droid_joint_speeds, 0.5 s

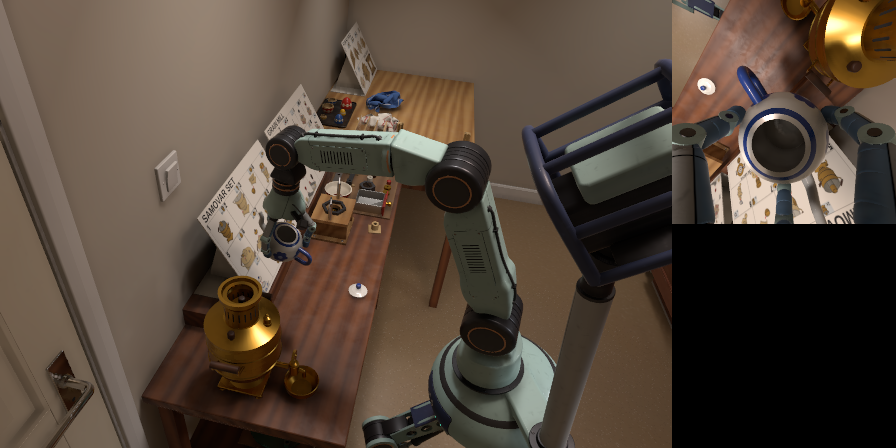R joints 34 7 86 7 73 -24, 403 -248 298, 6 -4 -100, 98 -18 7, 93, tips 0 -56 146, 47 26 147, -46 27 146. Torso joints 144. Base. Camera 474 652 1039, -17 -78 -61, -98 17 6

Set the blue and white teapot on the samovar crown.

[-0.11, 0.01, -0.25, 0.15, 0.26, 0.79, 0.45, 0.000, 0.000, 0.000, 0.000, 0.000, 0.000, 0.000, 0.000, 0.000, 0.000, 0.000, 0.000, 0.000]
